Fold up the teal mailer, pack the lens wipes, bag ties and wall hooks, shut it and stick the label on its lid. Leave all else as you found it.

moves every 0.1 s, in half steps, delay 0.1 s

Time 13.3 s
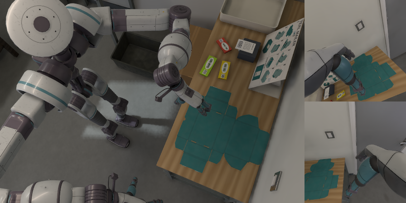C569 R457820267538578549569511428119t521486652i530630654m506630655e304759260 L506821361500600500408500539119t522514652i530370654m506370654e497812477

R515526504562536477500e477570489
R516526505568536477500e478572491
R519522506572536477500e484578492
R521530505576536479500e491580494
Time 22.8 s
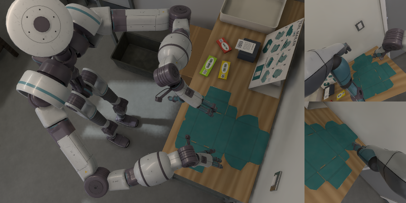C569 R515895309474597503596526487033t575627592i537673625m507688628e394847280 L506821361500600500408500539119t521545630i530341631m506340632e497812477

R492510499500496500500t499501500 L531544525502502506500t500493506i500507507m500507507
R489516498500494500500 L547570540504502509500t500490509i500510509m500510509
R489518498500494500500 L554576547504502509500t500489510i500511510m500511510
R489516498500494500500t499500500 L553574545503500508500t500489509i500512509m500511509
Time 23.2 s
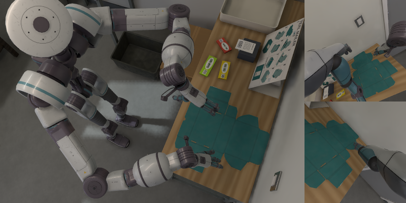C569 R513897309474597502596526490033t573628592i537674624m506690626e392849279 L513832367495600503409494540119t521537637i530348638m506347639e494818486

R486518498500494500500 L550574545504500509500t500490507i500512509m500512509e485524551
R486518498501494502500 L549574543504502509500i500512508m500512508e484520546
R486518498501494502500 L551574542504502509500t500496502i500511507m500512507e484522542
R488516497500494500500 L552574544503502508500t500497501i500511506m500511505e484524536
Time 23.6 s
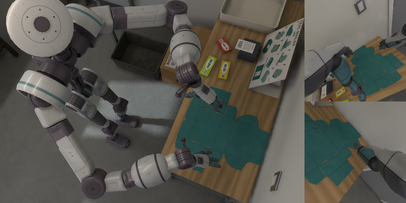C569 R511901309474597501596526495033t572628592i537674624m506690626e389850278 L524848377488599506410486541119t521526645i530362649m506362650e491823496

R486520498500494500500 L552578544503502508500t500497501i500511504m500511503e485524533
R489518498502494499500 L551576542503502508500t500494503i500512502m500511501e486520528
R488516497502494499500 L552572544503500508500t500492505i500510501m500510501
R486518498500494500500 L549574543504500509500t500490505i500509500m500510500
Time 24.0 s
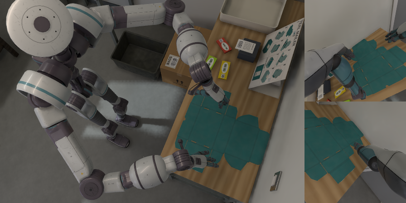C569 R508905308475597501597525499033t572628592i537674624m506690626e386851277 L535864386481598509412479542119t521520648i530377654m506376654e488828502

R486520498500494500500 L549578543504502509500t500489504i500509500m500510500
R489516498500494500500 L552574544505502506500t500489502i500510500m500511500
R488516497500494500500 L552574544505502506500t500492501i500506500m500511500
R486518498501494502500 L550574545504502509500t500492500i500506500m500505500
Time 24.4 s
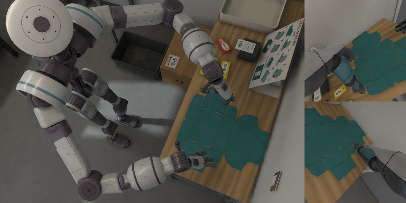C569 R505909308475597499597525504033t572628592i537674624m506690626e383852276 L546881396474596513414471542099t521507653i530389654m506388654e486832503

R486518498501494502500 L550576545504500509500t500491500i500504500m500504500
R488518497500494500500 L551574542505500506500t500489500e500510493
R488518497500494500500 L551574542505502506500t500494500
R488518497500494500500 L551574542503502508500t500494500i500501500
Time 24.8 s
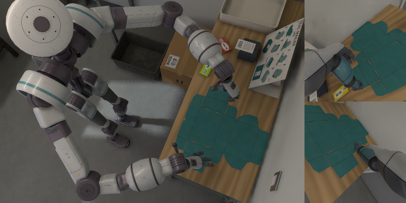C569 R502913307474597498596526509033t572628592i537674624m506690626e380853276 L557898406467593517417463542083t521496653i530393654m506393654e486835501

R489516498500494500500 L551574542503502508500t500498500i500502500
R489514498 L540560535504502505500t500493500i500505500m500502500
R494508499500498500500 L520530517t500497500i501500500m500500501
L505506504i500499500m500500501
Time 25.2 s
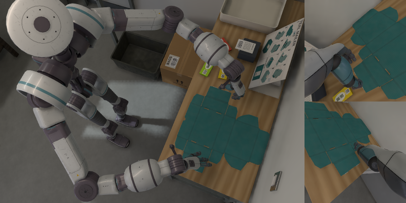C569 R500916306474597497596526512033t572628592i537674624m506690626e378854275 L566912414462590520420457542075t521491653i530396654m506394654e486838496

Lm500499500
hold
hold
hold
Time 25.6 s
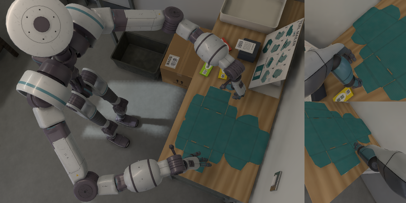C569 R500916306474597497596526512033t572628592i537674624m506690626e378854275 L566912414463591520420458542076t522490653i530394654m506394655e486838496

hold
R500502500 L501500502
hold
R500500500
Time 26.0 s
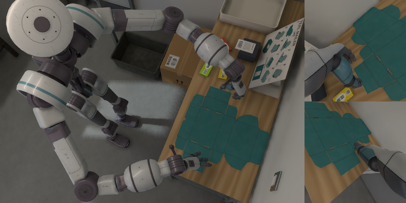C569 R500916306474597497596526512033t572628592i537674624m506690626e379854275 L566912414463591520420458542076t522490653i530394654m506394654e486838496

hold
R500504500 L500504500
R498534497 L499532496
R494566495 L497566490
R492572493 L496574488
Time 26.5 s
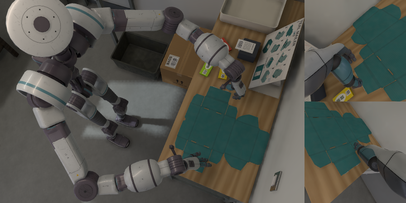C569 R499921306474597497596526512033t572628592i537674624m506690626e378857277 L566916413463591520420458542076t522490653i530394654m506394654e485841493

R495556494e493514508 L498556494e495516484
R496538498e495506504 L499538498
R492532503 L496530501
R494522505 L494522502
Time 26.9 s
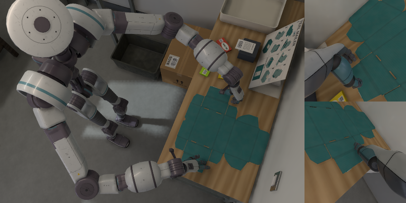C569 R498932305474597497596526512033t572628592i537674624m506690626e377859278 L566928412463591520420458542076t522490653i530394654m506394654e484845491

hold
L501500502
Rm500499501
hold
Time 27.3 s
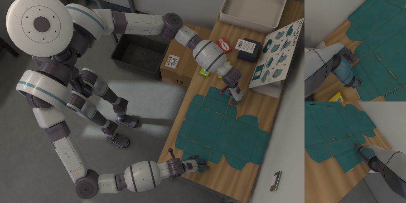C569 R498934305475597497596525512034t572628592i537674624m506690625e376860278 L565930412463591520420458542076t522490653i530394654m506394654e484845491

Rm500498502 L502498499
hold
L502498499
hold
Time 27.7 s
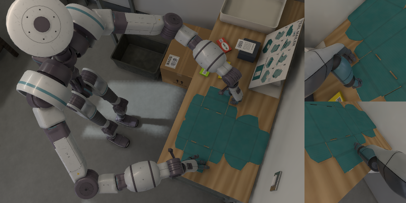C569 R498934305475597497596525512034t572628592i537674624m506690625e376860278 L565930412463591520420458542076t522490653i530394654m506394654e484845491

hold
Rm501498502
Rm501498503
R500504500
R500506500 L500504500
R500508500 L500506500
Rm500498502
